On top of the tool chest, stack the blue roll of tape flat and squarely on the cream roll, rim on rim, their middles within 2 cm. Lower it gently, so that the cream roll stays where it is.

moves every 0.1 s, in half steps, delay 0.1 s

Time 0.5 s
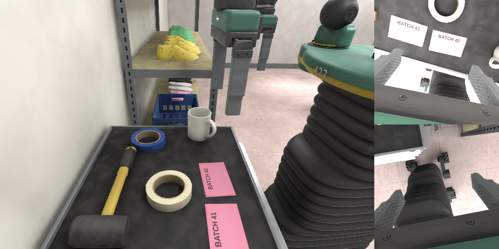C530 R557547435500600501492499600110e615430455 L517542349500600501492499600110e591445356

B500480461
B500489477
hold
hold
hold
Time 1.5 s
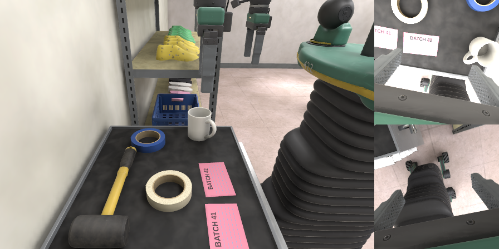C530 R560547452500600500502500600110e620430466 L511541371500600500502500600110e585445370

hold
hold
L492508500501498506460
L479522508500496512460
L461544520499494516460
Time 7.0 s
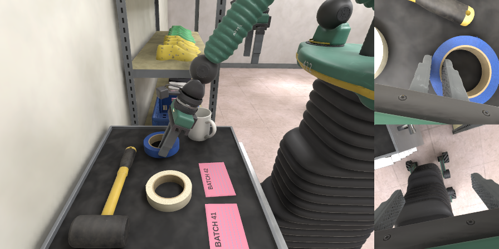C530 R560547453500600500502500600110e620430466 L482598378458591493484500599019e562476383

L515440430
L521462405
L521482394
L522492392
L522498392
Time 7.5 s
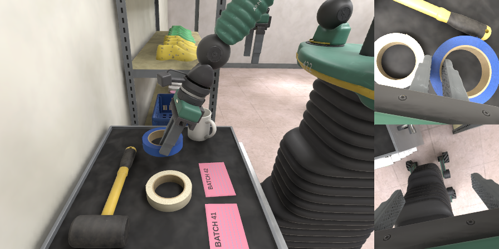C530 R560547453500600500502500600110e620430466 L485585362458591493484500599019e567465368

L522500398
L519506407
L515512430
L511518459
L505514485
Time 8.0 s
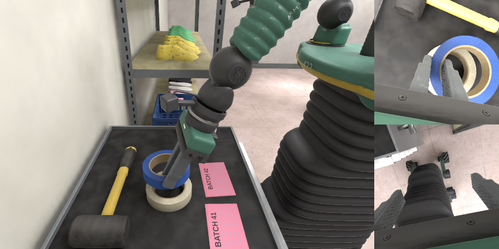C530 R560547453500600500502500600110e620430466 L490587334458591494484500599019e570466348

L504504497
hold
hold
hold
hold
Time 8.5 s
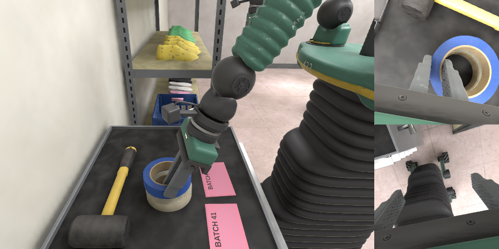C530 R560547453500600500502500600110e620430466 L491590332458591494484500599019e570468346

hold
L501496504
hold
hold
hold
L505504505
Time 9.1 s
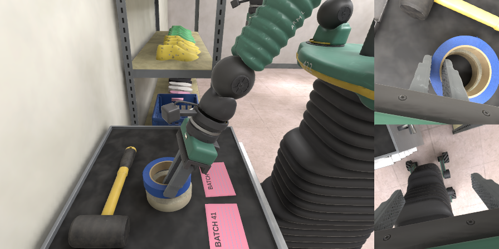C530 R560547453500600500502500600110e620430466 L491590332458591493484500599019e569468346

L507512507
L507518505
L505516503
L503512504
L503508504
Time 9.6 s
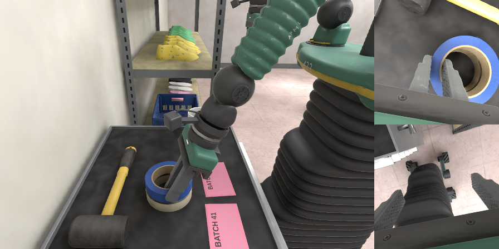C530 R560547453500600500502500600110e620430466 L492594333458591494484500599019e568470347

L502502502
hold
hold
L502496502500500500525
hold
hold
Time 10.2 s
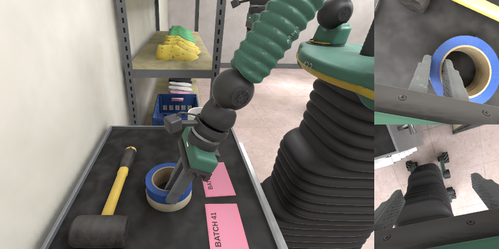C530 R560547453500600500502500600110e620430466 L492595333458591494484500599028e567471346

hold
L502494502
L502484502
L504470501
L513446504
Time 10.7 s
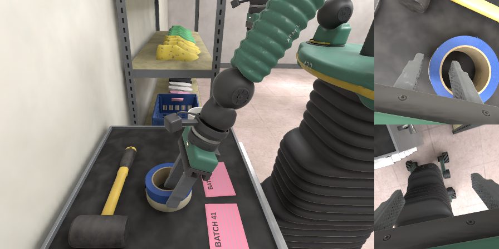C530 R560547453500600500502500600110e620430466 L492594333458591494484500599044e568471347

L525428505
L538422509
L547428510
L540446509
L527466505
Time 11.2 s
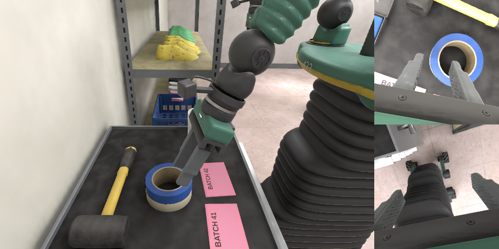C530 R560547453500600500502500600110e620430466 L498578334458590493484500599044e577457348

L515484503
hold
hold
hold
hold
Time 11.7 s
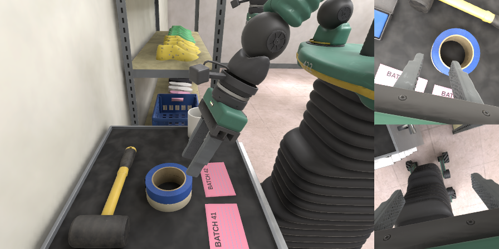C530 R560547453500600500502500600110e620430466 L502574335458591494484500599044e581453349

hold
hold
hold
hold
hold
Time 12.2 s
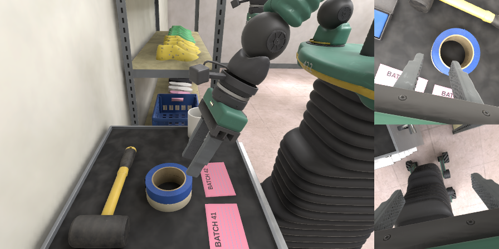C530 R560547453500600500502500600110e620430466 L502574335458591494484500599044e581453349

hold
hold
hold
hold
hold
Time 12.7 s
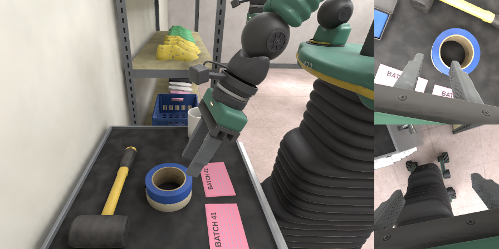C530 R560547453500600500502500600110e620430466 L502574335458591494484500599044e581453349

done
